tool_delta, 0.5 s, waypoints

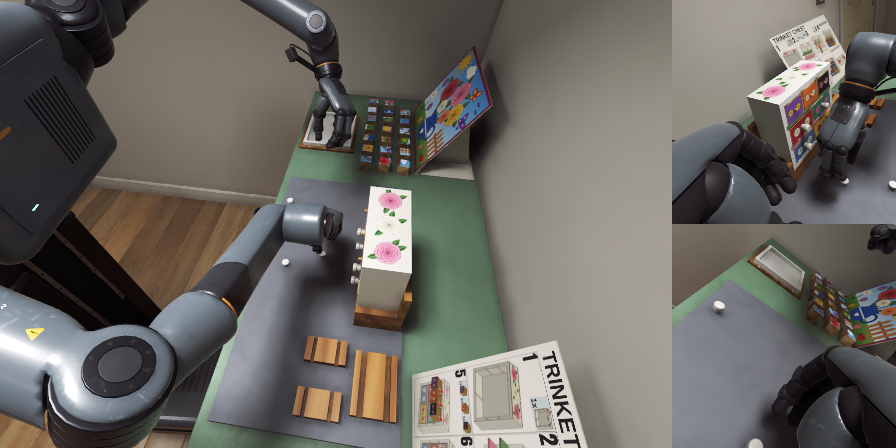R -23 639 472, 1 100 0, 31 0 95, 30, tips 16 24 124, 26 70 125, 6 70 125, -13 40 66. L -16 479 661, -29 91 -30, -73 0 69, 25, tips 17 -26 123, 25 -67 125, 6 -67 124, -13 -40 66. Base. Camera 719, 1 77 64, 100 -2 0

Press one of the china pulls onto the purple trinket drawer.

R499498548501500500499t500500501i500500500r500500500 L500500500500500500501t500500500i500500500m500500500r500500500 B500500500
